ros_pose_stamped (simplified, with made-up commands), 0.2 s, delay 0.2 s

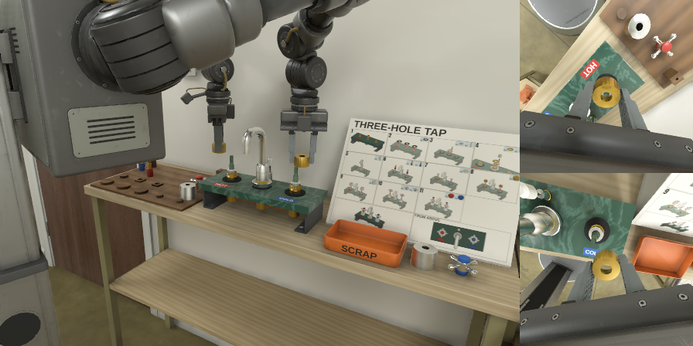R 517 -134 180, 1 0 -100, 70 -71 0, 37. L 432 104 178, 0 0 -100, 63 77 0, 38. Base. Camera -148 -742 434, 62 72 -31, 76 -65 1
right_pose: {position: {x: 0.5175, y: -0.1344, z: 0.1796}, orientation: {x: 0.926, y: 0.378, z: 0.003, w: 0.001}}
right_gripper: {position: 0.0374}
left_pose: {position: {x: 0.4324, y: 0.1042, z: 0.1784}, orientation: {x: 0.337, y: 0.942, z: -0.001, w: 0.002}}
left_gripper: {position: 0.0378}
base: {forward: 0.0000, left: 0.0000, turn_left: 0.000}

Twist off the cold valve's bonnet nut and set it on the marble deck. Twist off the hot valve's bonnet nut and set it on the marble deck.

right_pose: {position: {x: 0.5042, y: -0.1604, z: 0.1131}, orientation: {x: 0.968, y: 0.250, z: 0.000, w: -0.001}}
right_gripper: {position: 0.0000}
left_pose: {position: {x: 0.4067, y: 0.1161, z: 0.1122}, orientation: {x: 0.460, y: 0.888, z: 0.001, w: 0.000}}
left_gripper: {position: 0.0284}
